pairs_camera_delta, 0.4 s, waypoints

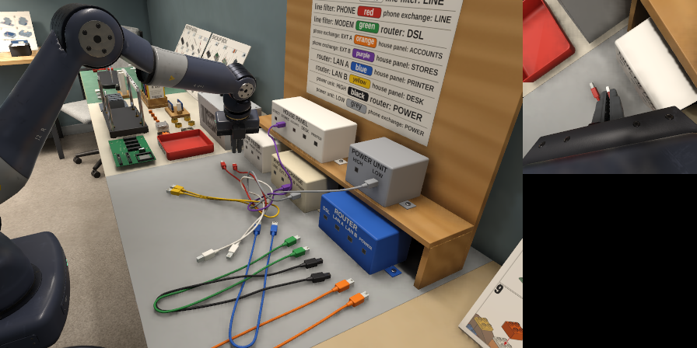R -70 -74 1015, -7 64 77, 98 -9 16, 4. Base. Camera 486, 1 -88 -48

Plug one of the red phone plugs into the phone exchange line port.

position x=-16 y=+28 z=+4 rotation rx=+3.0 ry=+7.6 rz=-14.2 grip=+13 | base forward=+0 left=+0 turn_left=+0.0
